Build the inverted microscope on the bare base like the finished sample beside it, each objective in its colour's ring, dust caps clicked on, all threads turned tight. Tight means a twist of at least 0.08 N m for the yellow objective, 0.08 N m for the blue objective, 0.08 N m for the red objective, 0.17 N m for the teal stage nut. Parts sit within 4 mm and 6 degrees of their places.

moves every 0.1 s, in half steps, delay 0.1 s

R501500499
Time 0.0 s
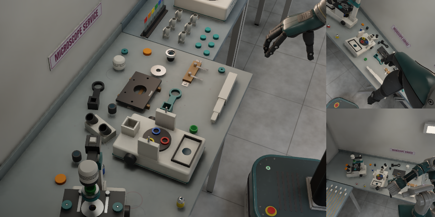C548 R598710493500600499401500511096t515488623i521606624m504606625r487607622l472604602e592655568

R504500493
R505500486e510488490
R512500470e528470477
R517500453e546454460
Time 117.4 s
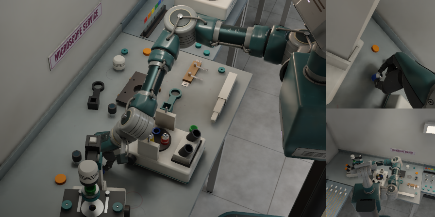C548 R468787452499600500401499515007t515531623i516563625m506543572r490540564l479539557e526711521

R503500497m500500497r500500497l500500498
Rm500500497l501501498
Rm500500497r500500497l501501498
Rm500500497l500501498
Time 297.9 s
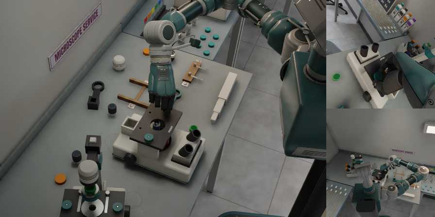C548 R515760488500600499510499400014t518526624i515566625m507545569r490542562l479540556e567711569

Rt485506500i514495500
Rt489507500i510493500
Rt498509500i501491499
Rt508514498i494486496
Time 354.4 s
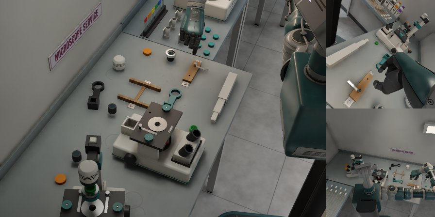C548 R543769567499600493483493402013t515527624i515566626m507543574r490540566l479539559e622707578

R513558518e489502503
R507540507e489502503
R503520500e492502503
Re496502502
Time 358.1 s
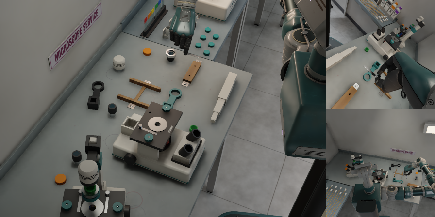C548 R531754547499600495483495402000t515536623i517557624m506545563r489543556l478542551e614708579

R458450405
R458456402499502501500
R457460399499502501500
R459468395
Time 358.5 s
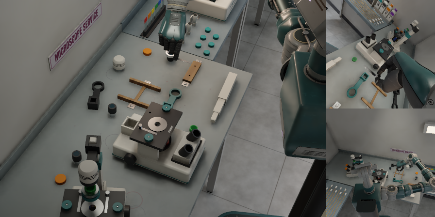C548 R522744528499600494482494402000t515536623i517557624m506545563r489543556l478542551e602708579

R456476392500502500500
R456490392500504500500
R457502394
R460520396499502501500t502510497i501490497
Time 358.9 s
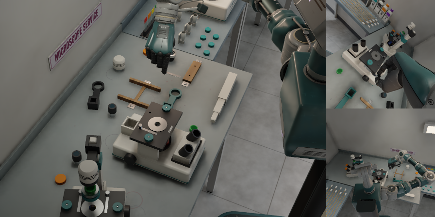C548 R512740506499600494480494402000t515536623i517557624m506545563r489543556l478542551e584709576

R462538401
R471552420499502501500
R479560444
R491552469t502511497i502489496e484472493
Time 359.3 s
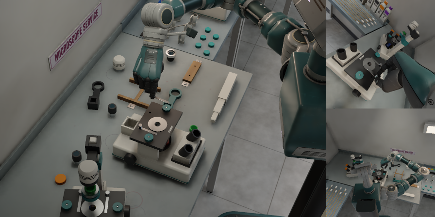C548 R505748488499600494479494402000t516536623i516558625m506545562r489543556l478542551e568712570

R497538486
R500516497
hold
R501500499
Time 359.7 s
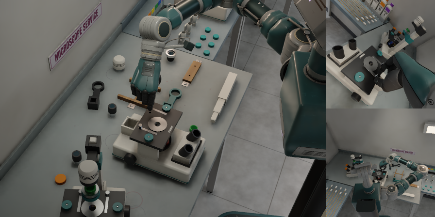C548 R503755486499600494479494402000t516536623i517558625m506545562r489543556l478542551e566709568

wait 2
R501502499500498500500
R500506497499494499500
R500510497499494499500
R500510497
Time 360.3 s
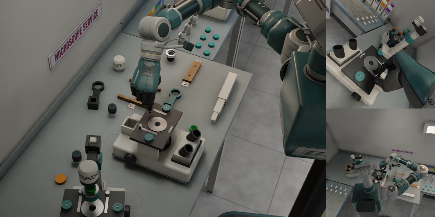C548 R503756486499600493480493402000t516536623i517558625m506545562r489543556l478542551e565710568

R501508499500498500500
R501506499
R503504497
R501504496
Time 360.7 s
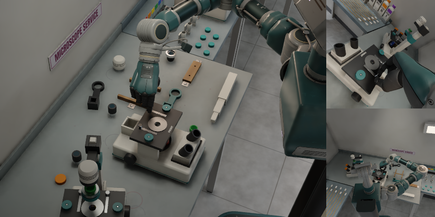C548 R503758486500600493482493402000t516536623i517558625m506545562r489543556l478542551e565711568

R503506497
R501508499
R501510499
R500510497
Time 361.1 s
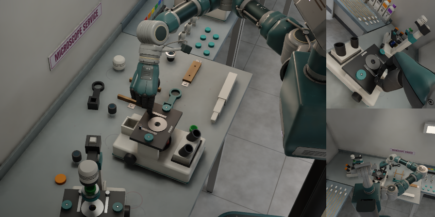C548 R503759486500600493482493402000t516536623i517558625m506545562r489543556l478542551e565711568

hold
R503498497
hold
R501500499
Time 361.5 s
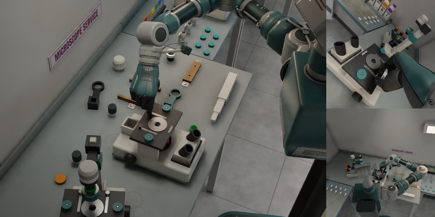C548 R503760486500600493482493402000t516536624i517557625m506545562r489543556l478542551e565711568

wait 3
Rt501509497i501491497
Rt500503499i500497499
Rt500499500i500501500
Rt500499500i500501500
Rt500498500i500502500
Rt500498500i500502500
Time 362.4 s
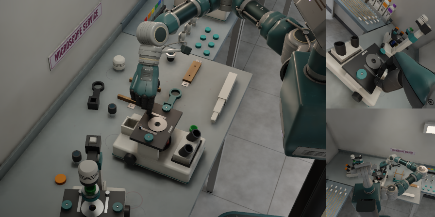C548 R503760486500600493482493402004t516534624i516560625m506545563r489543556l478542551e565712568

hold
Rt500498500
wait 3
R503488497t501499500i500501500
R501476496t500497500i500503500m500500501
R496456496t499491500i499509500m500500502r500499502l500499501
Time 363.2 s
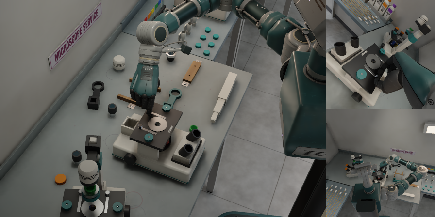C548 R503759486500600493482493402007t516531624i516562625m506545563r489543556l478542551e565711568

R486440492500504500500t499489501i499512501m500498507r500498506l501498505
R464432483503514500500t499491501m500499508r500499504l500499504
R440432471504522498500m500499507r500499506l501499506
R417450460504528498500m500500505r500499505e439462454
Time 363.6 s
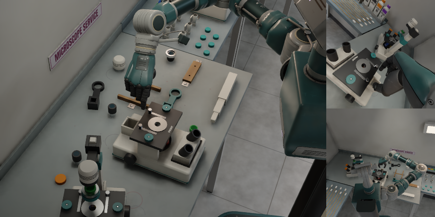C548 R498747484499600494476494403023t515520624i515573626m506543570r490542560l478540555e562708566

R404472456504530498500l501499503e433470445
R401498453506530500500e435482441
R402516452506528500500r500500501l500500501
R407540453504526501500
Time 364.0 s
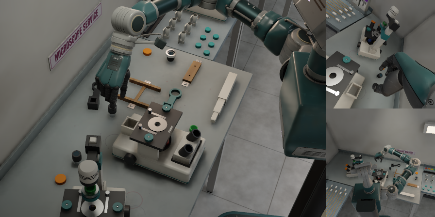C548 R478742475500600497457497410025t515519625i515574626m506543574r490540565l479539559e549702556

R411552457503524500500
R418568461503524500500
R424578464504522501500e457524435
R437588468503518503500
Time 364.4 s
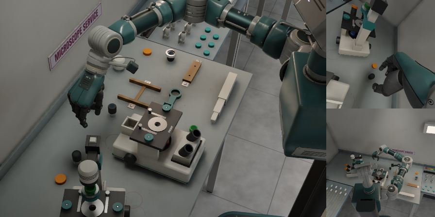C548 R460753467501600499443500418025t515519625i515574626m506543574r490540566l478539560e537704542

R448590473503512503500
R467588483500508503500
R480576489
R493554496
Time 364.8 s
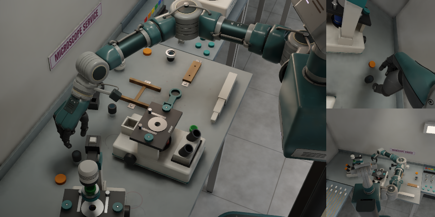C548 R450771463500600500436500423025t515519625i515574626m506543574r490540566l478539560e530712531

R499534499
R501516499
hold
hold
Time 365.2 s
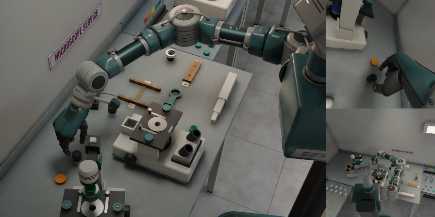C548 R449777463500600500436500423025t515519625i515574626m506543574r490540566l478539560e530717530

hold
R503508497
R504520496501498499500
R504536496
R504542496t500504500i499496500
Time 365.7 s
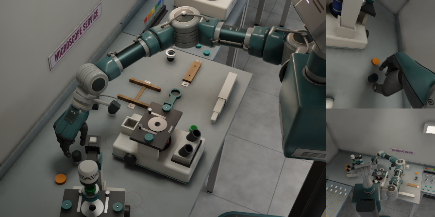C548 R450780463500600500437501422025t515519625i515574626m506543574r490540566l478539560e530718529

R503538497i500496499
R501526499t501510498i501490498m500500498r500500499l501500498
R501512499t500501500i500498500m500501500r500500501l501500500
Rt500505499i500494499m500501500r500500499l500500499
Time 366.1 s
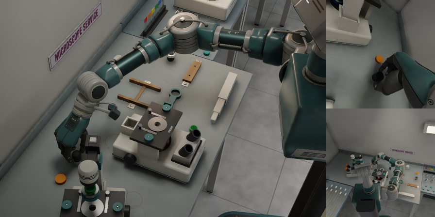C548 R450787463500600500437501422014t515526624i516567625m506543573r490540565l479539559e530722528

Rt499498501i499503501m500500502r500500501l500500501
Rt500503500i500497500m500500501
hold
Rt501510498i501489498m500500497r500500498l500500498
Rt501516495i502484495r500500497l501500497
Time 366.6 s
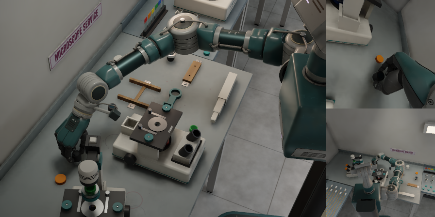C548 R450787463500600501437501422014t515526624i515566625m506543574r490540566l478539560e530723527

Rt501516495m500500497r500500497
Rt501517495i502484495m500500497r500500497l501501497
Rm500500497r500500497
Rm500500497r500500497l500500498
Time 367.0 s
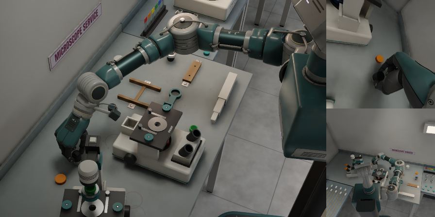C548 R450787463500600501437501422011t515528624i515565625m507544570r490540562l479539556e530723527

Rm500500497r500501497l500500498
R503494497
R503484497m500500497r500501497l500501498
R506464500
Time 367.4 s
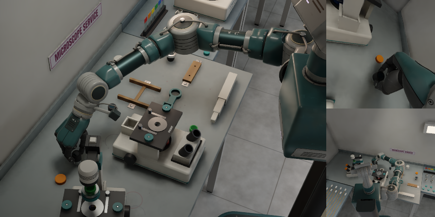C548 R450787463500600501437501422011t515528624i515565625m507544567r490541559l479540553e530722528

R511442500500496503500e500468514
R525424499502486504500m500501498r500501499l500501499
R544410494503474506500
R563406494504464507500
